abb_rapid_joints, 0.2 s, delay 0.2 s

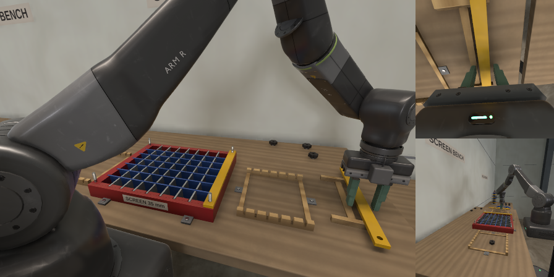R joints 48 58 66 0 56 -45, 417 -502 26, 0 0 -100, -6 -100 0, 40. Torso joints 495. Base. Camera -61 -279 345, 88 30 -36, 31 -95 -2
MoveAbsJ [48.5,58.4,65.5,-0.1,56.1,-45.2], vmax, fine, tool0;
g_MoveTo 39.7;
Set_torso [495.1];
Set_base [0.0,0.0,0.0];

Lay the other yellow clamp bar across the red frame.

MoveAbsJ [48.5,58.1,65.5,-0.1,56.5,-45.3], vmax, fine, tool0;
g_MoveTo 0.0;
Set_base [0.0,-0.1,0.0];
